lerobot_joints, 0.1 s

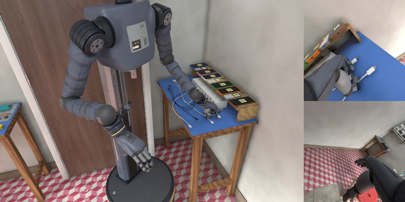R joints -28 13 17 131 29 -71 -14, 340 -300 209, 0 0 -100, 99 17 0, 96, tips 15 -12 123, 21 106 124, 4 106 125, -13 107 122, -28 104 102. L joints -15 27 -20 88 -25 -60 92, 357 367 0, 3 5 -100, -62 -78 -6, 10, tips 17 -29 107, 17 -65 108, 6 -43 75, -10 -40 66, -22 -39 60. Torso joints 927. Base. Camera 752 -672 830, -55 64 -54, 78 62 -5
{"right_j1.pos": -27.5, "right_j2.pos": 13.2, "right_j3.pos": 17.0, "right_j4.pos": 131.4, "right_j5.pos": 28.5, "right_j6.pos": -70.6, "right_j7.pos": -13.8, "right_grip.pos": 100, "right_thumb_x.pos": 15.0, "right_thumb_y.pos": -12.1, "right_thumb_z.pos": 123.0, "right_index_x.pos": 21.1, "right_index_y.pos": 105.7, "right_index_z.pos": 124.2, "right_middle_x.pos": 3.9, "right_middle_y.pos": 106.4, "right_middle_z.pos": 125.3, "right_ring_x.pos": -12.6, "right_ring_y.pos": 106.8, "right_ring_z.pos": 121.6, "right_little_x.pos": -28.2, "right_little_y.pos": 104.4, "right_little_z.pos": 102.2, "left_j1.pos": -14.7, "left_j2.pos": 26.5, "left_j3.pos": -20.1, "left_j4.pos": 88.2, "left_j5.pos": -24.9, "left_j6.pos": -59.5, "left_j7.pos": 92.4, "left_grip.pos": 10, "left_thumb_x.pos": 17.4, "left_thumb_y.pos": -29.2, "left_thumb_z.pos": 106.6, "left_index_x.pos": 17.4, "left_index_y.pos": -64.9, "left_index_z.pos": 108.0, "left_middle_x.pos": 6.2, "left_middle_y.pos": -43.4, "left_middle_z.pos": 74.6, "left_ring_x.pos": -9.9, "left_ring_y.pos": -40.4, "left_ring_z.pos": 66.2, "left_little_x.pos": -21.5, "left_little_y.pos": -39.3, "left_little_z.pos": 60.0, "t1.pos": 926.8, "forward.pos": 0.0, "left.pos": 0.0, "turn_left.pos": 0.0}

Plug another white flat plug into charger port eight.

{"right_j1.pos": -27.6, "right_j2.pos": 13.2, "right_j3.pos": 17.0, "right_j4.pos": 131.4, "right_j5.pos": 28.5, "right_j6.pos": -70.6, "right_j7.pos": -13.8, "right_grip.pos": 100, "right_thumb_x.pos": 14.9, "right_thumb_y.pos": -12.0, "right_thumb_z.pos": 123.1, "right_index_x.pos": 21.1, "right_index_y.pos": 105.6, "right_index_z.pos": 124.3, "right_middle_x.pos": 3.9, "right_middle_y.pos": 106.3, "right_middle_z.pos": 125.3, "right_ring_x.pos": -12.6, "right_ring_y.pos": 106.7, "right_ring_z.pos": 121.6, "right_little_x.pos": -28.2, "right_little_y.pos": 104.3, "right_little_z.pos": 102.2, "left_j1.pos": -15.2, "left_j2.pos": 26.7, "left_j3.pos": -19.9, "left_j4.pos": 87.7, "left_j5.pos": -25.2, "left_j6.pos": -58.5, "left_j7.pos": 92.9, "left_grip.pos": 10, "left_thumb_x.pos": 17.4, "left_thumb_y.pos": -29.0, "left_thumb_z.pos": 106.6, "left_index_x.pos": 17.1, "left_index_y.pos": -64.9, "left_index_z.pos": 107.9, "left_middle_x.pos": 6.2, "left_middle_y.pos": -43.5, "left_middle_z.pos": 74.7, "left_ring_x.pos": -9.9, "left_ring_y.pos": -40.4, "left_ring_z.pos": 66.3, "left_little_x.pos": -21.4, "left_little_y.pos": -39.3, "left_little_z.pos": 60.1, "t1.pos": 926.8, "forward.pos": 0.0, "left.pos": 0.0, "turn_left.pos": 0.0}
